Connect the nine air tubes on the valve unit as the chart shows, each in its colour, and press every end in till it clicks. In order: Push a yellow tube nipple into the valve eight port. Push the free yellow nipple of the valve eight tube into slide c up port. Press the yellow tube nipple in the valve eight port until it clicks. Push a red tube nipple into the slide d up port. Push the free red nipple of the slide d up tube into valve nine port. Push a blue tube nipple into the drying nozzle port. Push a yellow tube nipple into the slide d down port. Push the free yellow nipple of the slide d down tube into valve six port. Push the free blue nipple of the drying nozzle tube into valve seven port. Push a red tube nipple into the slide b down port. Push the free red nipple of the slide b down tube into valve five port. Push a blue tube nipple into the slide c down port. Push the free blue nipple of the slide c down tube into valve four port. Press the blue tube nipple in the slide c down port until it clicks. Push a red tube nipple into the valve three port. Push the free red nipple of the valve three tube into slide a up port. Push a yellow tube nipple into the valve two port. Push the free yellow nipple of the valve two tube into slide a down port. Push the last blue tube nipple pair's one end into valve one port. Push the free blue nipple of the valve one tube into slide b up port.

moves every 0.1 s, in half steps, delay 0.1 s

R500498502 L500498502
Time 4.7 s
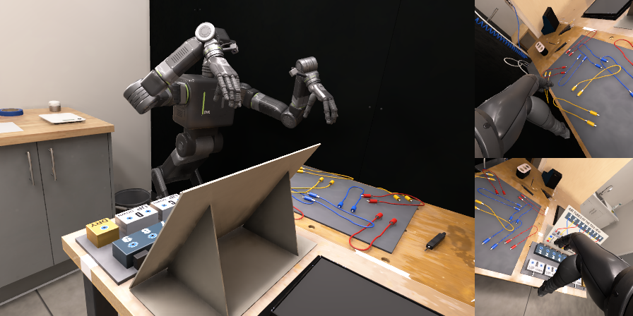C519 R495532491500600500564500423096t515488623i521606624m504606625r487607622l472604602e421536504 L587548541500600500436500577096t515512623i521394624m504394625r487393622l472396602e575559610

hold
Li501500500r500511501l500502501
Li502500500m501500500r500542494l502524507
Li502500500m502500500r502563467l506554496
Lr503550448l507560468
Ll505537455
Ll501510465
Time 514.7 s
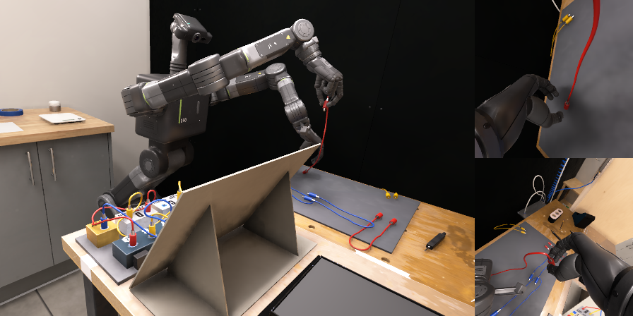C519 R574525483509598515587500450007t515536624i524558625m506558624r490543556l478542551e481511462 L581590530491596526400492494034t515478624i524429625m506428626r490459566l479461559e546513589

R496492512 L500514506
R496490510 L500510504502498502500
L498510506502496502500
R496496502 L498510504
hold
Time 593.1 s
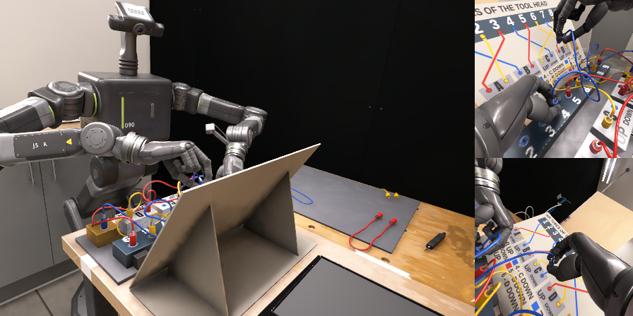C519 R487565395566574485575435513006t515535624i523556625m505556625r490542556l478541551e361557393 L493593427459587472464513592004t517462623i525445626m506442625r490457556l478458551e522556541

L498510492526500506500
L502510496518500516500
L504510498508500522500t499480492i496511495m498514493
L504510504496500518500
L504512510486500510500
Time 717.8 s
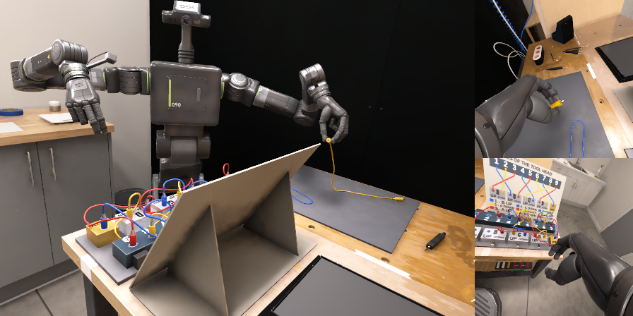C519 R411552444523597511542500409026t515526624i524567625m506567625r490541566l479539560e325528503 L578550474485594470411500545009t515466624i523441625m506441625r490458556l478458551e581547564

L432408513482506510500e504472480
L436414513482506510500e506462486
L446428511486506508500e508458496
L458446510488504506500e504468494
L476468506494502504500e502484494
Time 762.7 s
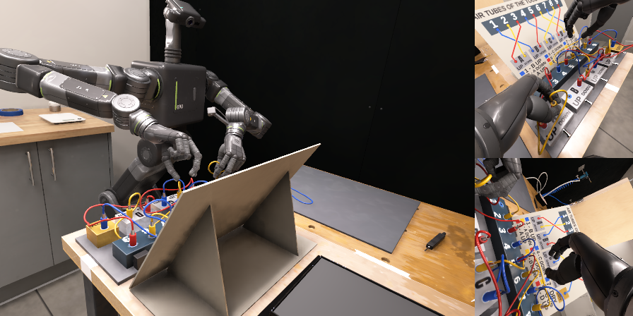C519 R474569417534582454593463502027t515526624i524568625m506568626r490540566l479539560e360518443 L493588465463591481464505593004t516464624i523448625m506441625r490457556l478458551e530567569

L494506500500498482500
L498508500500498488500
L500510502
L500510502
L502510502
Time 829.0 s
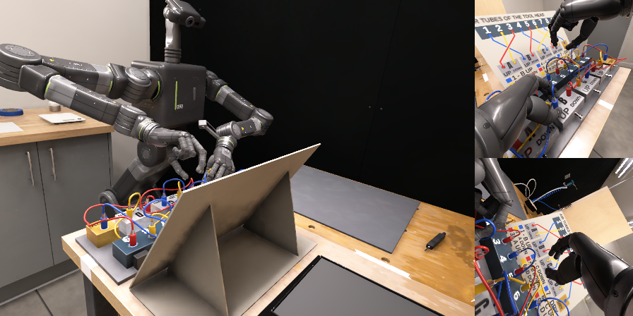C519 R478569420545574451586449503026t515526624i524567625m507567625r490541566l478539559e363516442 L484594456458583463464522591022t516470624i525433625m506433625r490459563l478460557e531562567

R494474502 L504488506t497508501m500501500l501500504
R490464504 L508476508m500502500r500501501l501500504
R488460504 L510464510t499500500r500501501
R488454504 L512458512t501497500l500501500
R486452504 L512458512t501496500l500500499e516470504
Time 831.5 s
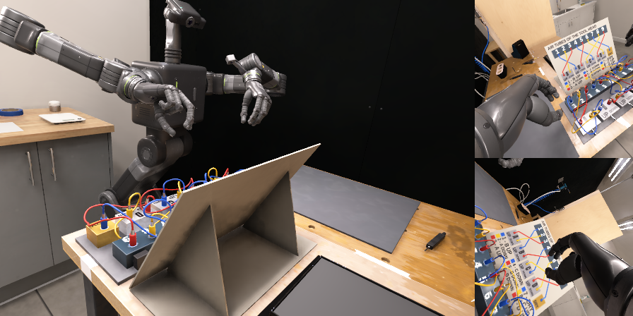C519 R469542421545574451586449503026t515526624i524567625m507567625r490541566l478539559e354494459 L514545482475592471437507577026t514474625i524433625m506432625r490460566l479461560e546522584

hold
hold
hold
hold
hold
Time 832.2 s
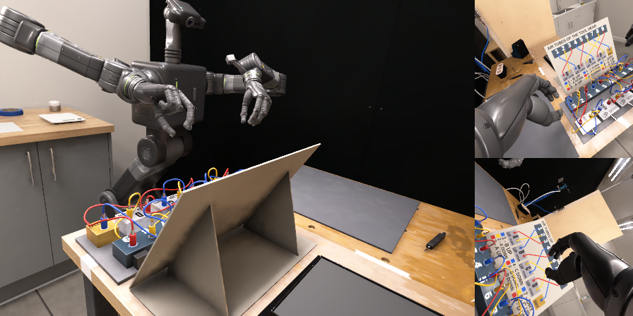C519 R469542421545574451586449503026t515526624i524567625m507567625r490541566l478539559e354494459 L514545482475592471437507577026t514474625i524433625m506432625r490460566l479461560e546522584

done
